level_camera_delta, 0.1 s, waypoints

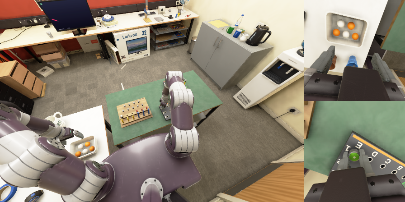R 118 887 519, -1 100 0, 46 1 89, 26. L -514 709 168, 0 100 0, 92 0 38, 94. Base. Camera 1699, 0 83 55, 100 0 0

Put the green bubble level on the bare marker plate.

R501509500501500500474 L500500499500500500500 B501500500
